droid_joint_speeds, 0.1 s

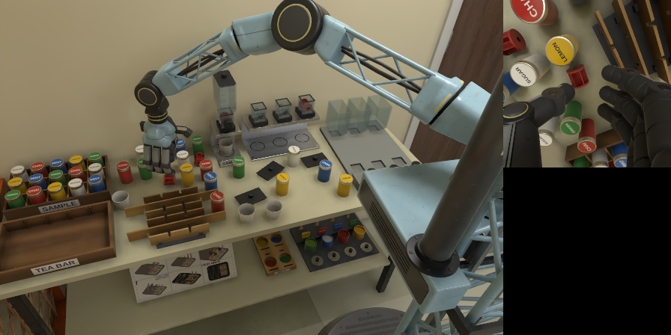R joints -38 72 29 59 -34 57 -85, 605 681 118, 1 -1 -100, -90 44 -1, 33, tips 0 -29 175, 30 27 178, 0 27 178, -30 27 178. Torso joints 609. Base. Camera -402 600 962, 73 -15 -66, -19 -98 1

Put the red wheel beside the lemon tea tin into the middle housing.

[0.03, 0.25, 0.14, -0.30, -0.21, 0.11, -1.04, 0.78, 0.000, 0.000, 0.000, 0.000, 0.000, 0.000, 0.000, 0.000, 0.000, 0.000, 0.000, 0.000, -0.001, 0.000, 0.000, 0.00]
